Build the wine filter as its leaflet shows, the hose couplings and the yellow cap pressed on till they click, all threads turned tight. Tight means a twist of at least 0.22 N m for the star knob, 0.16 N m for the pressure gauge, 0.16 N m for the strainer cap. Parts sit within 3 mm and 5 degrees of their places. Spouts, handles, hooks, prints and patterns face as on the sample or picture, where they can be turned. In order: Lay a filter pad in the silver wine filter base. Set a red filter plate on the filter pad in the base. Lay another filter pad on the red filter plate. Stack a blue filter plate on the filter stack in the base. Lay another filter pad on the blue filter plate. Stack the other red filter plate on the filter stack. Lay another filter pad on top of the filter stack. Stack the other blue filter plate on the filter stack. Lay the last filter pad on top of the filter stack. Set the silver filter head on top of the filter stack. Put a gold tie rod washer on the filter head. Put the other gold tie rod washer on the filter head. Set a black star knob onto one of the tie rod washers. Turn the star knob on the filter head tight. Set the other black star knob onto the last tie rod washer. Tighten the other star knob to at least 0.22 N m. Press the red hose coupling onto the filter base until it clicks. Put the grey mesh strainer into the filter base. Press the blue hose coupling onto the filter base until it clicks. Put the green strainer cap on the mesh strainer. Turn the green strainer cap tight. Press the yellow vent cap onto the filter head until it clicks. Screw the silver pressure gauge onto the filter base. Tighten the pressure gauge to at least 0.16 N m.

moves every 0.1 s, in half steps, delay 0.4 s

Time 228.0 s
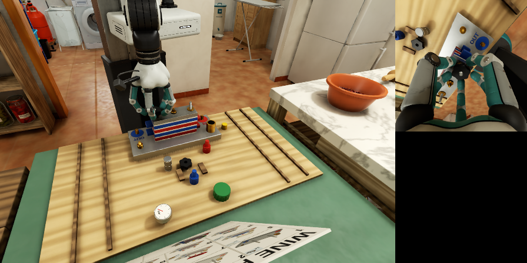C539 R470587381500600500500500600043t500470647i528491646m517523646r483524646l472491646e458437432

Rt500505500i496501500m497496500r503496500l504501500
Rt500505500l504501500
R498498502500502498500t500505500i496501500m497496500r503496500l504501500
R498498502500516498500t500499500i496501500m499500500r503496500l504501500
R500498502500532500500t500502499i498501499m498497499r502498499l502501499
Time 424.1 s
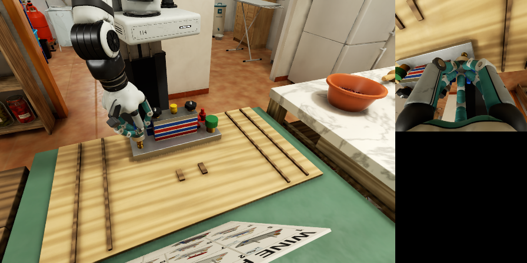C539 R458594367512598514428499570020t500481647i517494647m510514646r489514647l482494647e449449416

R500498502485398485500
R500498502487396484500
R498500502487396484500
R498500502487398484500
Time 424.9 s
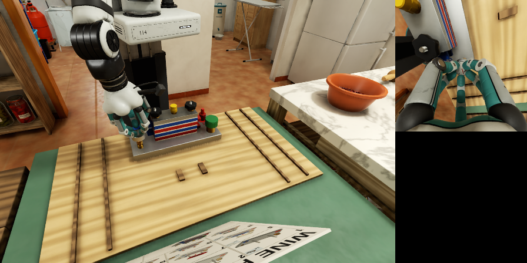C539 R458594367513598514432519429020t500481647i517494647m510514646r489514647l482494647e448449416

R498498502487398484500
R498498502487396484500
R500498500487396484500
R500498500487398486500
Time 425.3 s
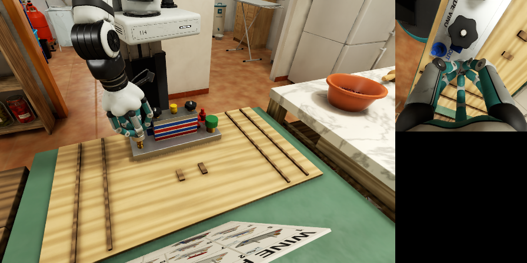C539 R458594367512598514505513401020t500481647i517494647m510514646r489514647l482494647e449449416

R500500502485398487500
R500500502485398485500
R498498502487398484500
R498498502487396484500
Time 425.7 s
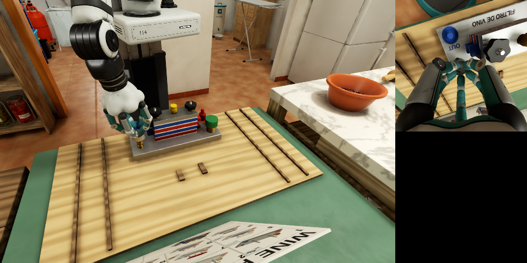C539 R458594367513598515574500433020t500481647i517494647m510514646r489514647l482494647e448449416

R500498502487398484500
R500498502487402486500
R500498502488416488500
R498498502490432490500
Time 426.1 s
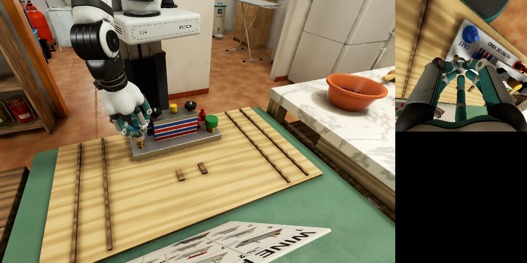C539 R458594367513598514599486505020t500481647i517494647m510514646r489514647l482494647e448449416

R498498502492444492500
R500498502494448492500
R500498502494454492500
R500500502496462494500
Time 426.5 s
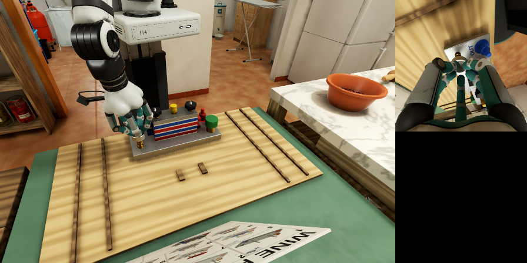C539 R458594367513598514571481567020t500481647i517494647m510514646r489514647l482494647e449449416

R498506502498478496500
R498512502
R498510500500510502500
R500506504504526504500
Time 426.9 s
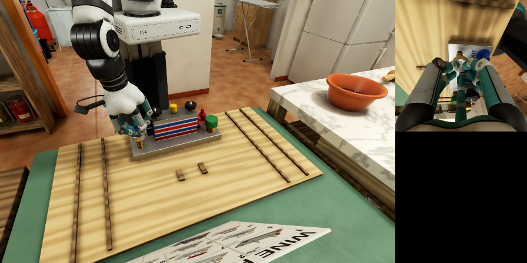C539 R458594367513598514541482590020t500481647i517494647m510514646r489514647l482494647e448449416

R500506506506540506500
R500506506506550508500t500497502
R500506506508554508500t500496502
R500506506508558508500
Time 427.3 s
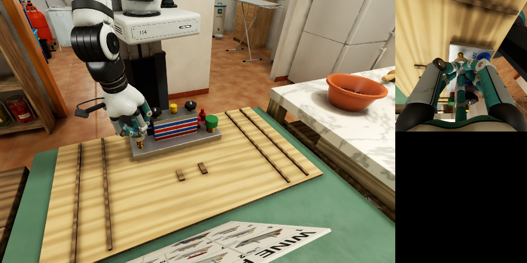C539 R458595367513598514539482590019t500484645i517495646m510514646r489514647l482494647e448450416

R498506506510572510500t500495502
R498506506512590512500t500494503
R500506506515600513500
R500504508515604513500t500494503
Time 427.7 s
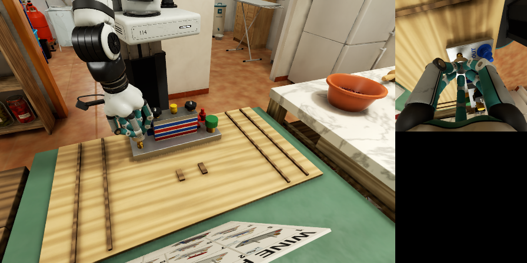C539 R458595367512598514570482569019t500484645i517494646m510514646r489514647l482494647e449450416

R500506508515606513500t500493503
R500506508515606513500t500494503
R500506508515606513500t500494503
R500506508517606513500l502500500
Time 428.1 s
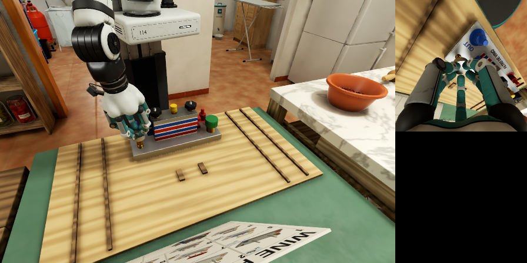C539 R458595366512598513599487509019t500483646i517494646m510514646r489514647l482494647e449450416

R500504508517604513500t500502500
R500504508515604513500t500504498l503498500
R502504508515606513500l504498499
R502504508515606513500
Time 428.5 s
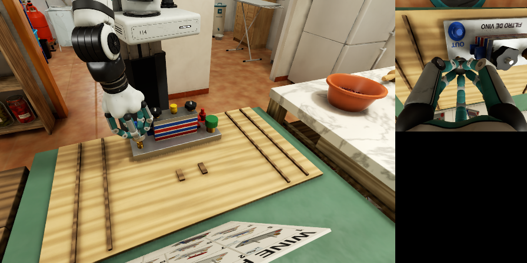C539 R458596366512598513576499435023t500477648i517494646m510514646r489515647l480496647e449450416

R502504508515606513500l505497499
R502504508515606513500
R502504506517606513500l506499498
R502504506517606513500m500501501
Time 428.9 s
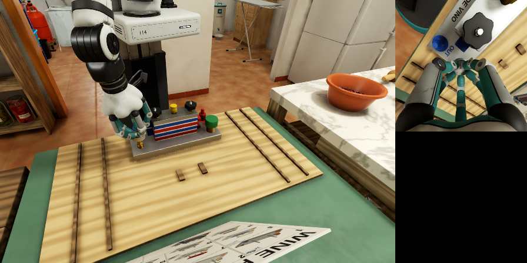C539 R458596367512598513508512401021t500481647i517494646m510514646r489515647l480496647e448450416

R500506508515606513500m500501501r500497499l500501499
R500506508515604515500r500496499l498501500
R502506508515604515500m501502502r500495499l497501501
R502504508515606513500r501495498
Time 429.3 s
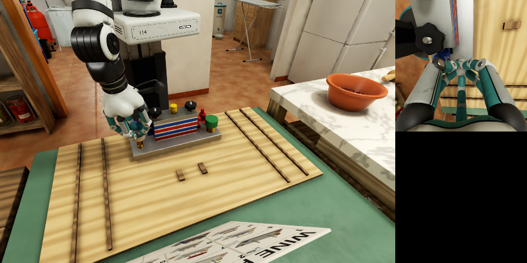C539 R458596366513598514435519427022t500481647i517494646m511514646r489518647l484493646e448450415

R500504508515606513500m501503502
R500506506515606513500m500504502
R500504506515604513500m500506503r501500500
R500504508515600513500m500507503r500502501
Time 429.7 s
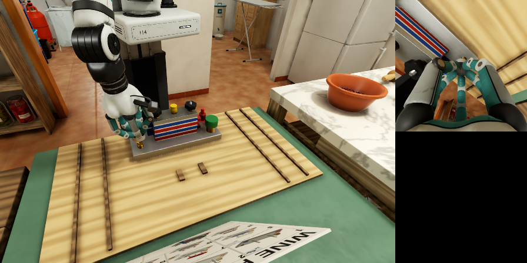C539 R458596367512598514401513496022t500481647i517494646m511513646r488518648l483494646e449450415

R498504508512586512500i499502500m500508503
R500504508510568510500
R500504508506542506500m501506502
R500506508504518502500i498503499
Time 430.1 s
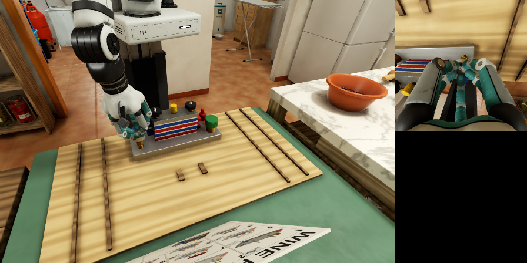C539 R458596367513598513426500568018t500481647i518493647m511512646r490513646l483494647e449450415

Ri498504499m502503501
hold
R502504508502502500500m503502501
R502504508504518502500i498504499
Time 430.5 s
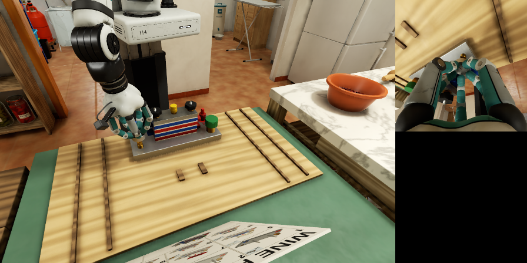C539 R458596367513598513460493591021t500481647i519493647m510517647r489515647l483494647e448450416

R500504508506538506500i498505499m503501501
R500506508508546506500i497505499m502500501
R502504508506540504500m502499501
R502504508504526502500m499497499
Ri497505498
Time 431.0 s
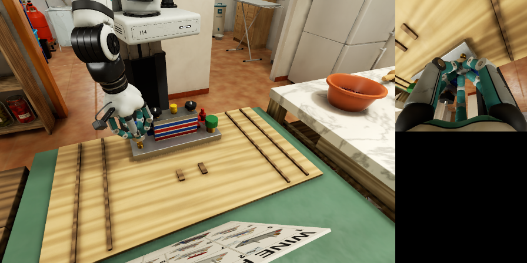C539 R458596366513598513465492593022t500481647i519493647m510518647r489515647l483494647e448450415

hold
R502504508502502500500i496505498
Ri496505498
hold
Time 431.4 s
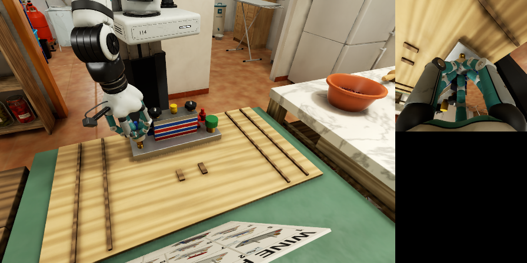C539 R458596367513598513492488599023t500481647i519493647m512517648r489515647l483494647e448450416

Ri496506498
R502498508i495506498
R502490508502500500500
R502490506500488498500
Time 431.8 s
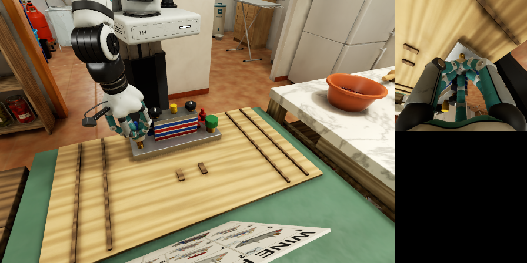C539 R457596367512598513493488599021t500481647i519494647m511515647r489515647l483494647e448450415

R500494504498474496500i493504497
R500498502496462494500i500498500
R500498502494454492500i503496501
R500498502494448492500i503496501
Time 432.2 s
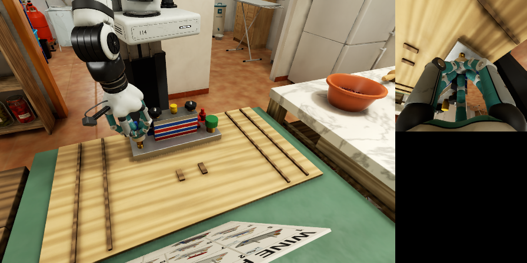C539 R458595367512598514493487599021t500481647i520495648m511515647r489515647l483494647e449449416

R498498502494444492500
R498498502492430488500
R498498502487414486500
R500498500487404486500
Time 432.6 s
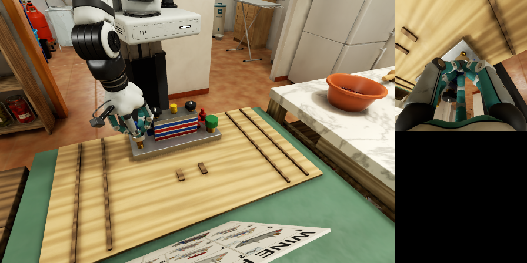C539 R458595367512598514466491594021t500481647i516497646m511515647r489515647l483494647e449449416

R500498502487398484500
R500500502487396484500
R498500502485398485500
R500498502485398485500
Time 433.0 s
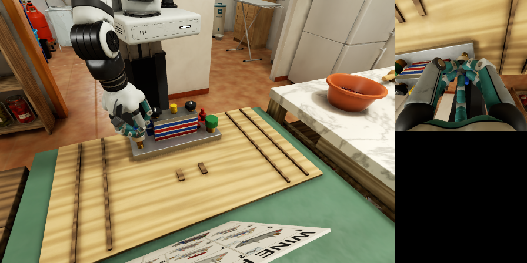C539 R458594367513598514422501563021t500481647i517495646m511515647r489515647l483494647e448449416

R500498502487396484500
R500498502487396486500
R498498500487398484500
R498498502487398484500
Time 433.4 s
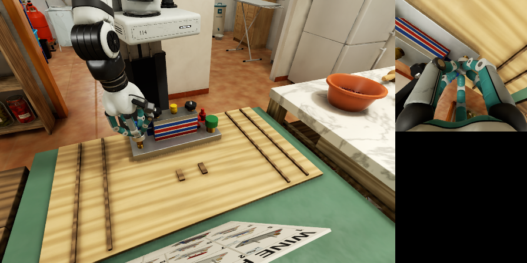C539 R458595367513598514402514490021t500481647i517495646m511515647r489515647l483494647e448449416

R498500502485398485500
R500498502485396485500
R500498502487396486500
R500498502487398486500
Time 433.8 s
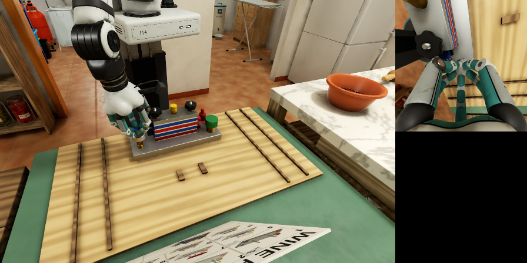C539 R458594367513598514440519422021t500481647i517495646m511515647r489515647l483494647e448449416

R500500502487398484500
R498498502487396484500
R498498500485396485500
R500498500485398485500
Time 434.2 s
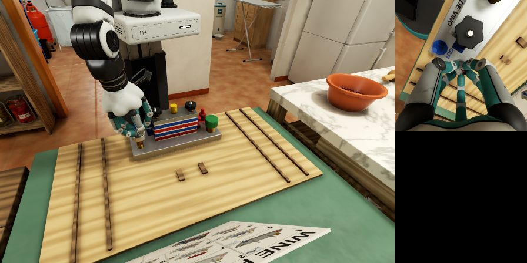C539 R458594367513598514515512402021t500481647i517495646m511515647r489515647l483494647e449449416

R500498502487398486500
R500498502487398486500
R500500502487398484500
R498500502487398484500
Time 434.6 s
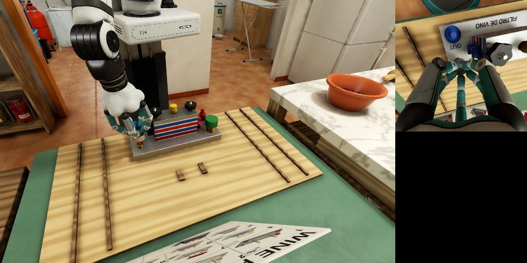C539 R458594367513598514581498441021t500481647i517495646m511515647r489515647l483494647e448449416

R498498502485400485500
R500498502488416488500
R500498502492434490500
R500498502494444492500
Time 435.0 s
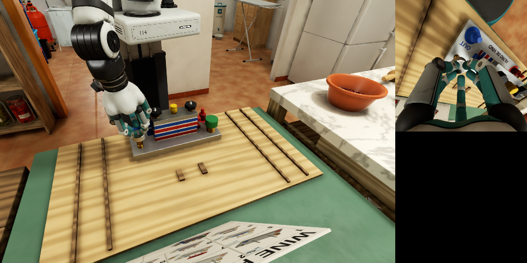C539 R458595367513598515598485515021t500481647i517495646m511515647r489515647l483494647e449449416

R498498502494448492500
R498498502494454492500
R498498502494462494500
R500504502496476496500
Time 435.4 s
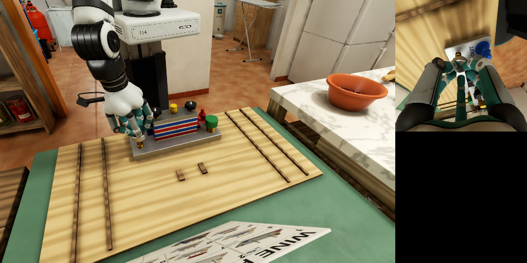C539 R458595367513598514568481571021t500481647i517495646m511515647r489515647l483494647e449449416

R500512502
R500510500502512502500
R500506504504530504500
R500506506506550508500
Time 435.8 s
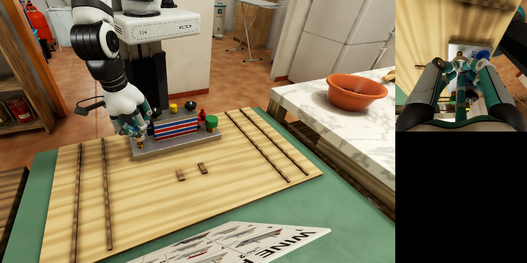C539 R458594367513598514538482591021t500481647i517495646m511515647r489515647l483494647e448449416

R498506506510568510500t500497502
R498506506512584512500
R500506506515598513500
R500506508515604513500t500495503
